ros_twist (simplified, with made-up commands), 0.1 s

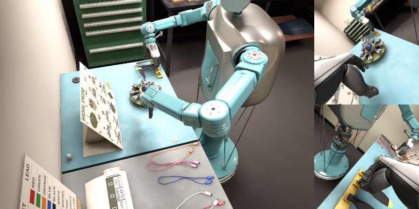R 369 -274 60, -5 -3 -100, -18 98 -2, 9, tips 15 34 124, 21 58 125, 4 59 125. L 458 160 113, 0 0 -100, -26 97 0, 63, tips 15 -8 125, 22 -86 126, 4 -85 125. Base. Camera 509 935 962, -9 -69 -72, -99 11 2

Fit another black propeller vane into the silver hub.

right_twist: {linear: {x: 0.074, y: 0.031, z: 0.151}, angular: {x: 0.00, y: 0.00, z: 0.00}}
right_gripper: {position: 0.000}
right_thumb: {thumb_x: 0.004, thumb_y: 0.015, thumb_z: -0.005}
right_index: {index_x: -0.002, index_y: -0.013, index_z: -0.005}
right_middle: {middle_x: 0.000, middle_y: 0.000, middle_z: 0.000}
left_twist: {linear: {x: 0.000, y: 0.000, z: 0.000}, angular: {x: 0.00, y: 0.00, z: 0.00}}
left_gripper: {position: 0.063}
left_thumb: {thumb_x: 0.000, thumb_y: 0.000, thumb_z: 0.000}
left_index: {index_x: 0.000, index_y: 0.000, index_z: 0.000}
left_middle: {middle_x: 0.000, middle_y: 0.000, middle_z: 0.000}
cmd_vel: {linear: {x: 0.000, y: 0.000}, angular: {z: 0.00}}
